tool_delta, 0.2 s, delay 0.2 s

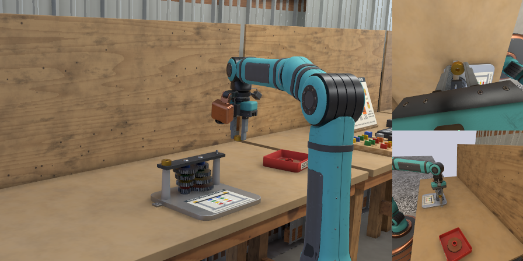R 155 354 1681, 1 100 0, 82 0 -58, 29. Camera 525, 1 20 98, 100 -3 0

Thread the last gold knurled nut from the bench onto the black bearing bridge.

R418475509501500412472
